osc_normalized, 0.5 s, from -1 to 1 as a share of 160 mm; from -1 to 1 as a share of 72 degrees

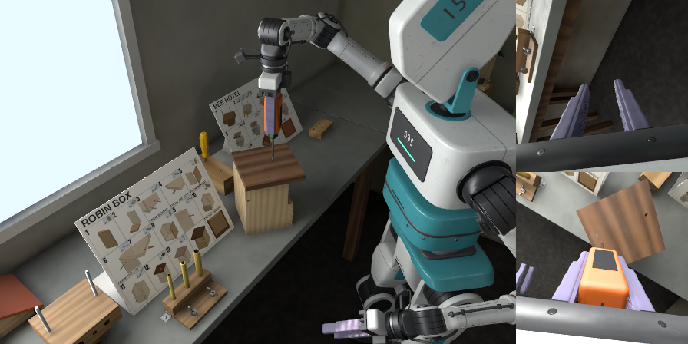R 448 -190 391, 0 0 -100, -37 -93 0, 42. L 346 204 -11, 68 -39 -62, -69 -8 -72, 40. Base. Camera 608 787 985, -9 -79 -61, -99 13 -1

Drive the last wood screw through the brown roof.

[-0.552, -0.545, -0.056, 0.003, -0.001, -0.059, 0.50, 0.000, 0.000, 0.000, 0.000, 0.000, 0.000, 0.38, 0.000, 0.000, 0.000]
